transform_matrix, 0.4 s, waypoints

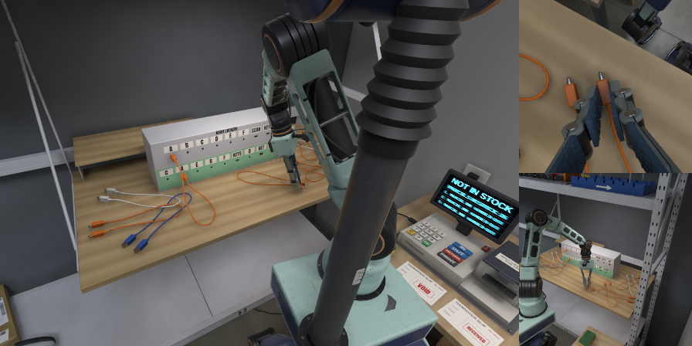R 398 -42 36, -20 -28 -94, -82 58 1, 12. Camera -280 349 583, 78 -29 -56, -33 -94 4
matrix: -0.539 -0.818 -0.202 0.398 -0.769 0.576 -0.277 -0.042 0.342 0.006 -0.940 0.036; gripper: 0.012

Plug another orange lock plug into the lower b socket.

matrix: -0.270 -0.956 -0.111 0.408 -0.899 0.292 -0.327 -0.007 0.345 0.012 -0.939 0.068; gripper: 0.000
